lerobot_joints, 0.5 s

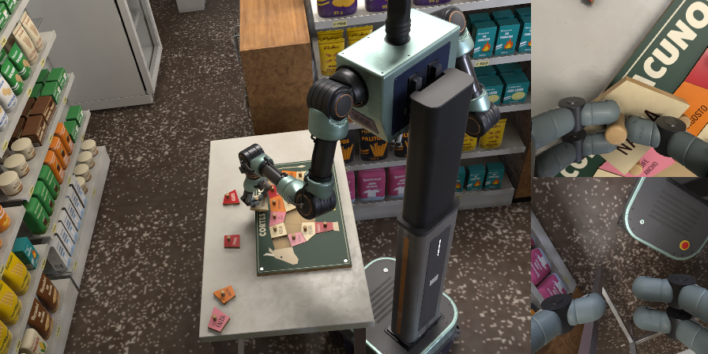R joints -35 3 122 5 -89 -119, 218 -237 898, -4 4 -100, -51 86 6, 18, tips 0 -18 129, 12 17 131, -12 17 130. L joints -9 17 99 17 -86 89, 385 330 888, 7 1 -100, -6 -100 -1, 2, tips 0 11 130, 12 -8 131, -12 -8 131. Torso joints 908. Base. Camera -803 1048 2375, 60 -39 -70, -64 -76 -12
{"right_j1.pos": -34.7, "right_j2.pos": 3.0, "right_j3.pos": 121.9, "right_j4.pos": 5.0, "right_j5.pos": -89.3, "right_j6.pos": -118.9, "right_grip.pos": 14, "right_thumb_x.pos": 0.0, "right_thumb_y.pos": -18.1, "right_thumb_z.pos": 129.0, "right_index_x.pos": 11.5, "right_index_y.pos": 16.7, "right_index_z.pos": 130.6, "right_middle_x.pos": -11.5, "right_middle_y.pos": 16.8, "right_middle_z.pos": 130.5, "left_j1.pos": -8.8, "left_j2.pos": 17.5, "left_j3.pos": 99.2, "left_j4.pos": 16.5, "left_j5.pos": -86.0, "left_j6.pos": 89.3, "left_grip.pos": 2, "left_thumb_x.pos": 0.0, "left_thumb_y.pos": 11.3, "left_thumb_z.pos": 129.6, "left_index_x.pos": 11.5, "left_index_y.pos": -8.0, "left_index_z.pos": 130.6, "left_middle_x.pos": -11.5, "left_middle_y.pos": -8.0, "left_middle_z.pos": 130.6, "t1.pos": 908.2, "forward.pos": 0.0, "left.pos": 0.0, "turn_left.pos": 0.0}

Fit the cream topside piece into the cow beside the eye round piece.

{"right_j1.pos": -34.7, "right_j2.pos": 2.8, "right_j3.pos": 122.0, "right_j4.pos": 4.9, "right_j5.pos": -89.4, "right_j6.pos": -119.0, "right_grip.pos": 14, "right_thumb_x.pos": 0.0, "right_thumb_y.pos": -18.3, "right_thumb_z.pos": 129.1, "right_index_x.pos": 11.5, "right_index_y.pos": 16.6, "right_index_z.pos": 130.0, "right_middle_x.pos": -11.5, "right_middle_y.pos": 17.3, "right_middle_z.pos": 130.4, "left_j1.pos": 1.2, "left_j2.pos": -2.4, "left_j3.pos": 91.1, "left_j4.pos": -3.2, "left_j5.pos": -86.8, "left_j6.pos": 86.5, "left_grip.pos": 0, "left_thumb_x.pos": 0.0, "left_thumb_y.pos": 10.0, "left_thumb_z.pos": 128.9, "left_index_x.pos": 11.5, "left_index_y.pos": -6.3, "left_index_z.pos": 130.0, "left_middle_x.pos": -11.5, "left_middle_y.pos": -7.7, "left_middle_z.pos": 130.1, "t1.pos": 908.2, "forward.pos": 0.0, "left.pos": 0.0, "turn_left.pos": 0.0}
